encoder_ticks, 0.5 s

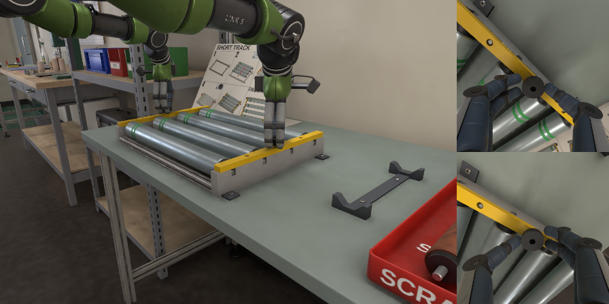R joints -7 3 79 25 -50 139, 525 -128 901, -1 -1 -100, -79 -61 1, 34, tips 0 -26 144, 12 25 146, -12 25 146. L joints 11 4 78 -25 -49 -140, 528 340 903, -1 -1 -100, 76 65 -1, 34, tips 0 26 145, 12 -25 146, -12 -25 146. Torso joints 840. Base. Camera 16 -572 1111, 61 72 -34, 76 -65 -3
1964,2085,2946,2330,1483,3633,34,0,-26,144,12,25,146,-12,25,146,2170,2098,2934,1769,1488,459,34,0,26,145,12,-25,146,-12,-25,146,840,0,0,2048

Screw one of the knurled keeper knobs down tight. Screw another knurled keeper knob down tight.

2010,2222,2770,2484,1035,2884,42,0,-31,145,12,29,147,-12,29,146,2121,2237,2751,1605,1041,1215,42,0,30,146,12,-29,147,-12,-29,147,840,0,0,2048
